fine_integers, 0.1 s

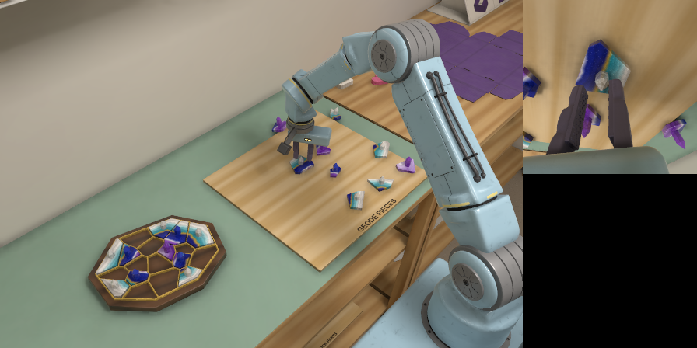R 605 -109 48, -1 1 -100, 86 51 0, 24. Base. Camera -28 636 884, 53 -51 -68, -70 -72 0
60518,-10942,4815,-15463,-27248,-28,2401,0,0,0

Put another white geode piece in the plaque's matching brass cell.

60518,-10942,3715,-15473,-27245,-32,2401,0,6,0
